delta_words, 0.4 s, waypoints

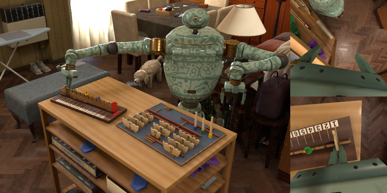R -521 934 1916, -17 95 -25, -83 0 56, 6. L 515 921 1679, 0 100 0, 99 0 -11, 110. Base. Camera 1016, 0 47 88, 100 1 0

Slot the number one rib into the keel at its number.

R down 17 away 1 tipaway 0 close 5 L left 1 B500500500
